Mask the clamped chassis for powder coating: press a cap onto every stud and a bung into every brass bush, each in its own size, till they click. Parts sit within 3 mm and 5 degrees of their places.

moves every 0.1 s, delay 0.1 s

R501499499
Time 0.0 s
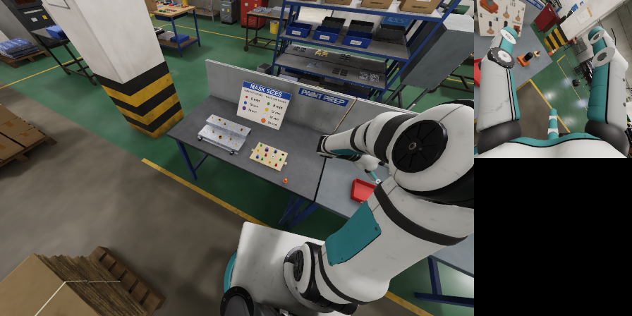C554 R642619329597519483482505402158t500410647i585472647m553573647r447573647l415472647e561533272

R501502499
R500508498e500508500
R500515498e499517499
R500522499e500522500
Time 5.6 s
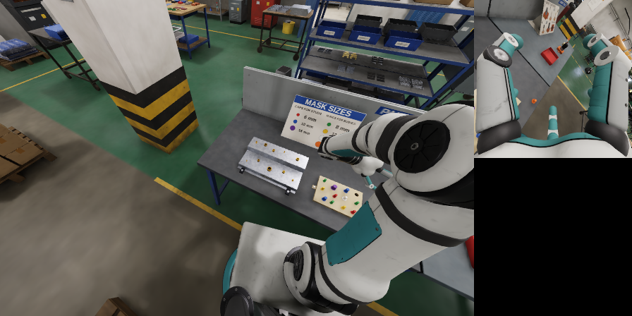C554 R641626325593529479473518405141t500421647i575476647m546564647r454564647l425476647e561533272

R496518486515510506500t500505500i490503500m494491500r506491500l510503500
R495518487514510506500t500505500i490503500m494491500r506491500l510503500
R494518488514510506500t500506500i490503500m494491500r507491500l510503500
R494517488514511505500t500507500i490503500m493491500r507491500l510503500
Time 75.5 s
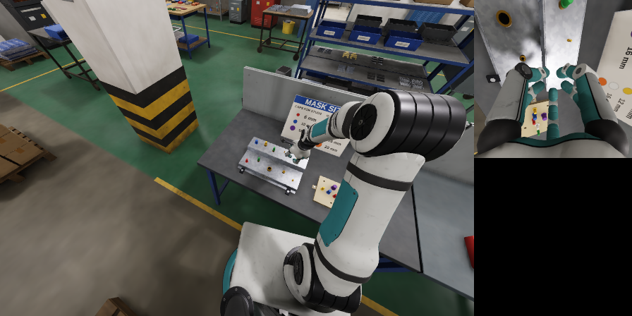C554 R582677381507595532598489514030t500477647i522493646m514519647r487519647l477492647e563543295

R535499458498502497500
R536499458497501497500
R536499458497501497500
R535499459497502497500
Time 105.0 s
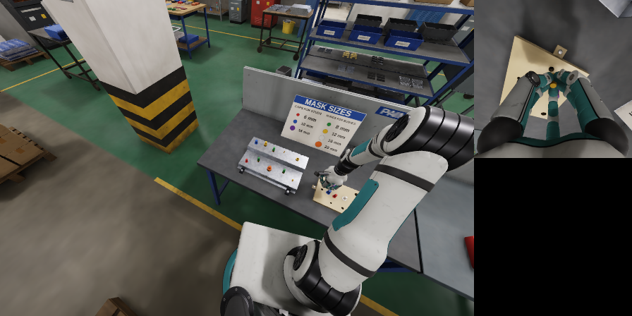C554 R623695350503600504582495557008t500489648i512497647m507510647r493510648l489497647e584550294

R484465519514510494500
R480472525513511496500
R475480533510512500500
R472486538505512504500
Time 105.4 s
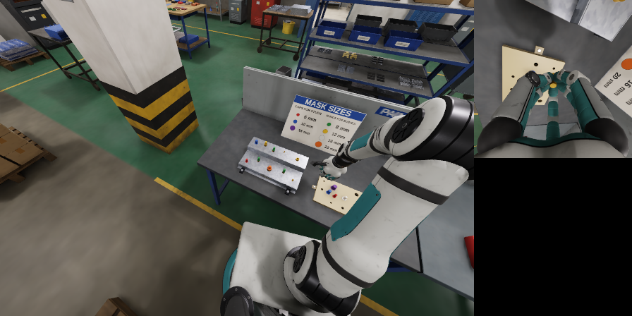C554 R617682359512597520588480543008t500489648i512496647m507510647r493510648l489497647e577543289

R472493540498512507500
R473498538491511509500
R473502538488508508500
R473504538488506507500
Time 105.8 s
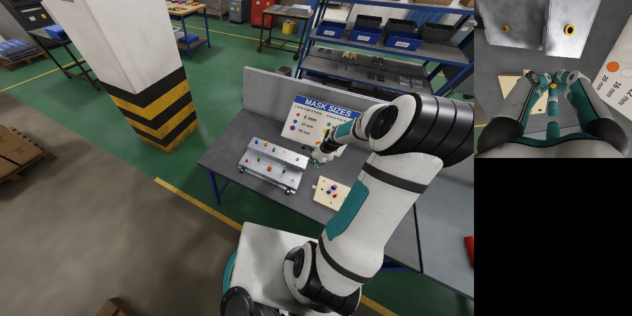C554 R604678375507598516596489527008t500489648i512497647m507510647r493510648l489497647e573546296

R476507533490503505500
R481510526493501503500
R489511515
R496510505
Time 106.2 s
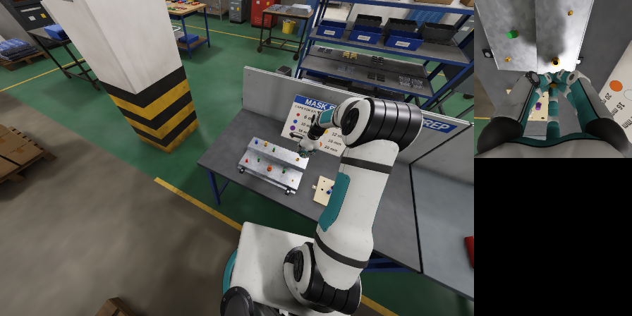C554 R593682390501600500598500522008t500489648i512497647m507510647r493510648l489497647e571559311

R500505500
hold
R501500499500499501500
hold
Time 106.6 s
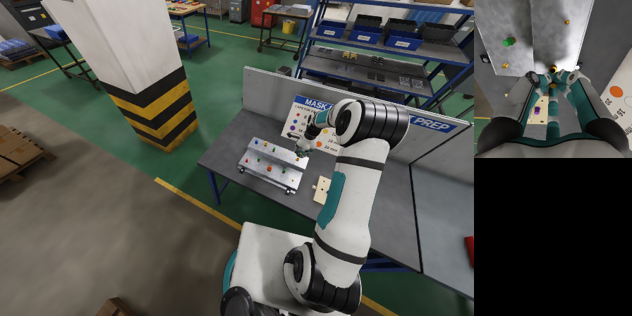C554 R592685391500600500597500522008t500489648i512497647m507510647r493510648l489497647e571560312

R500499499500500500500
hold
hold
hold
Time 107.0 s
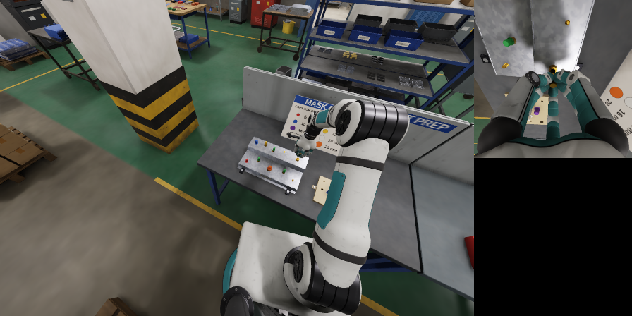C554 R592685391500600500597500523008t500489648i512497647m507510647r493510648l489497647e571560312

hold
R501499498
R502499498
hold
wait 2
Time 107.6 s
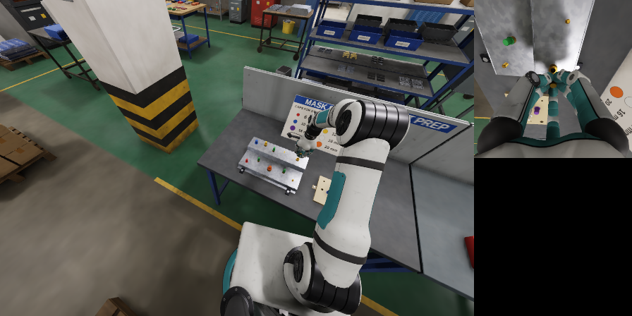C554 R593685391500600500597500523008t500489648i512497647m507510647r493510648l489497647e571560312

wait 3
R500504499499500499500
R499508499498500498500
R499508500498500498500
R500506500
R501505499
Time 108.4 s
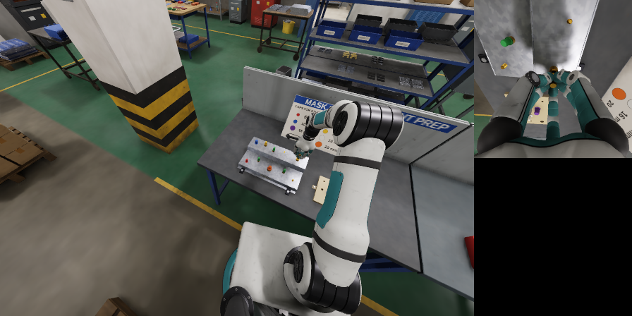C554 R592687391502600498597498523008t500489648i512497647m507510647r493510648l489497647e571562314

R501504498
R501504498
R501505499
hold
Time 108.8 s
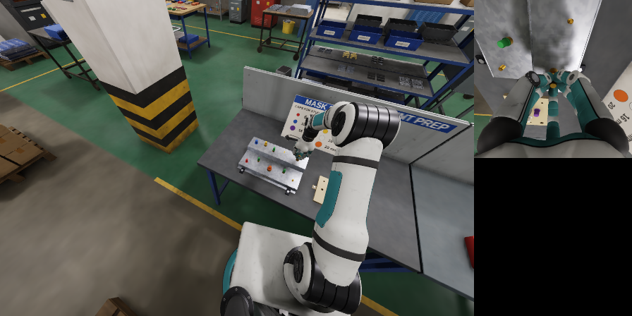C554 R592690391502600498597498523008t500489648i511497647m507510647r493510648l489497647e571563315

hold
R500502498
hold
R500503498t500509495i491503495m493491494r507489493l511503493
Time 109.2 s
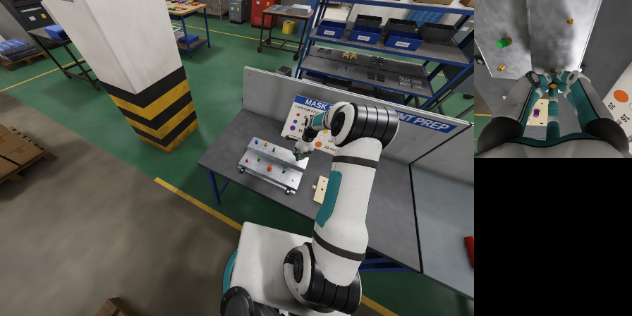C554 R593690391502600498597498523008t500489647i511497647m507510647r493510648l489497647e571564315

R501506498t500512494i488504493m491488492r509486491l514504491
R501510498t500512493i487504492m491487491r509485490l515505491
R500512498l514505491
R500513498
